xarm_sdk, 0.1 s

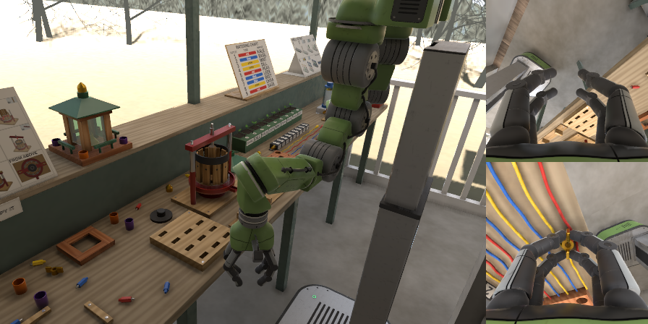R 350 -604 28, 0 0 -100, -91 41 0, 1, tips 19 -6 147, 18 10 146, -18 9 146, -18 -7 146. L 113 579 214, 0 0 -100, 78 62 0, 32, tips 18 24 146, 18 -24 146, -18 -24 146, -18 24 146. Base. Camera -174 1090 785, 47 -76 -44, -84 -55 5
right.set_servo_cartesian([350.4, -604.0, 28.1, -179.8, 0.0, -114.5])
right.set_gripper_position(5)
right.move_thumb(18.7, -6.4, 146.5)
right.move_index(18.4, 10.4, 146.2)
right.move_middle(-18.4, 9.4, 145.9)
right.move_ring(-18.4, -7.5, 146.1)
left.set_servo_cartesian([112.6, 578.9, 213.6, -179.8, 0.1, 128.4])
left.set_gripper_position(213)
left.move_thumb(18.3, 23.8, 146.3)
left.move_index(18.4, -23.8, 146.4)
left.move_middle(-18.4, -23.6, 146.4)
left.move_ring(-18.4, 23.9, 146.4)
base.move(0.0, 0.0, 0.0)

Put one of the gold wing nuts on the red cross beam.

right.set_servo_cartesian([350.9, -603.1, 58.2, -179.9, 0.0, -114.0])
right.set_gripper_position(0)
right.move_thumb(18.7, 4.3, 141.7)
right.move_index(18.4, -5.1, 139.6)
right.move_middle(-18.4, -5.9, 139.1)
right.move_ring(-18.4, 7.9, 139.4)
left.set_servo_cartesian([112.4, 579.1, 213.5, -179.7, 0.2, 128.4])
left.set_gripper_position(214)
left.move_thumb(18.3, 23.7, 146.3)
left.move_index(18.4, -23.7, 146.5)
left.move_middle(-18.4, -23.1, 146.3)
left.move_ring(-18.4, 23.4, 146.3)
base.move(-0.1, -0.2, 0.0)
